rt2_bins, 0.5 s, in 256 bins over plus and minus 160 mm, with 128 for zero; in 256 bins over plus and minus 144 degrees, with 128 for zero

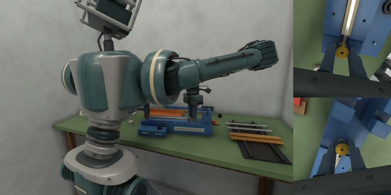R 369 -227 96, 0 0 -100, -64 -77 0, 25. L 303 20 94, 1 0 -100, -97 -24 -1, 24. Base. Camera -404 -421 391, 83 51 -23, 51 -86 -6

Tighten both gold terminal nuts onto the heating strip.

0 128 128 128 128 128 79 227 128 128 128 128 128 128 228 128 128 128
